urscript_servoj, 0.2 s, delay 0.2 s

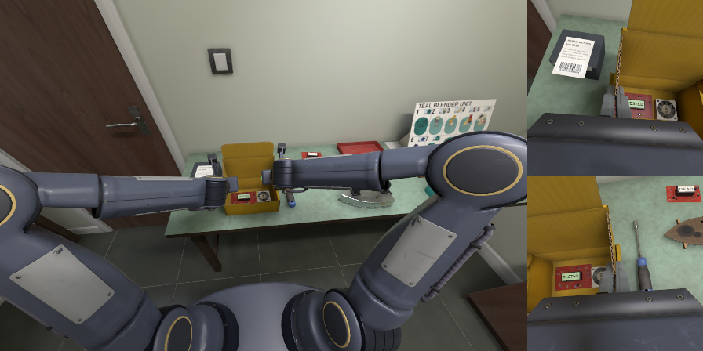R joints -2 23 30 117 98 -43 85, 497 -92 142, 64 -1 -77, -1 -100 0, 2. L joints 1 23 33 123 82 -46 101, 494 101 141, 73 2 -69, 3 -100 0, 2. Torso joints 432. Base. Camera 52 -7 645, 68 -6 -73, -9 -100 0
servoj([-0.0374, 0.3997, 0.5187, 2.0444, 1.7190, -0.7577, 1.4835]) # right
rq_move(250) # right
servoj([0.0149, 0.4007, 0.5744, 2.1479, 1.4319, -0.7955, 1.7550]) # left
rq_move(250) # left
set_torso([0.432])
set_base([0.000, 0.000, 0.0000])

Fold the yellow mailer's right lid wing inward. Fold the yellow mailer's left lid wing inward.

servoj([-0.1252, 0.4595, 0.4500, 2.2364, 1.1818, -0.8750, 2.0943]) # right
rq_move(254) # right
servoj([-0.0413, 0.5216, 0.5322, 2.3175, 0.9623, -1.0518, 2.2690]) # left
rq_move(255) # left
